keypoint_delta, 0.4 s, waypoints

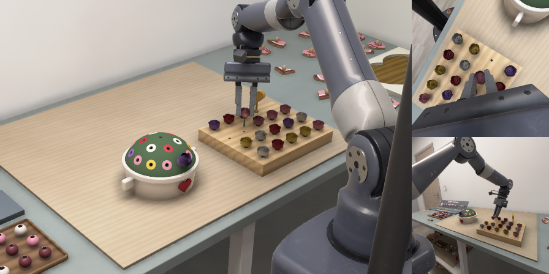R 123 779 1498, 0 93 -37, -100 0 -1, 21. Base. Camera 881, 2 50 87, 100 -3 0

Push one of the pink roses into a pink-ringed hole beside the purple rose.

R467420397491514554502512549 B500500500
